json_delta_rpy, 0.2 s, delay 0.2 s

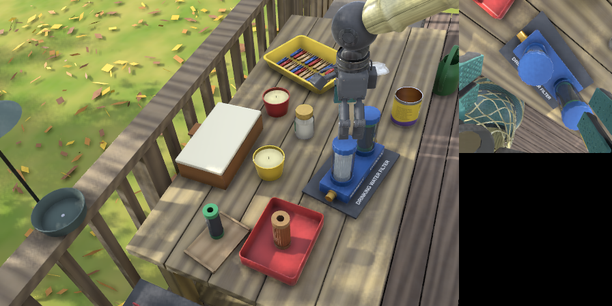R 635 -352 255, -1 0 -100, -24 -97 0, 112. Base. Camera 908 304 889, 0 -70 -71, -98 14 -14

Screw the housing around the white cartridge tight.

{"done": true}
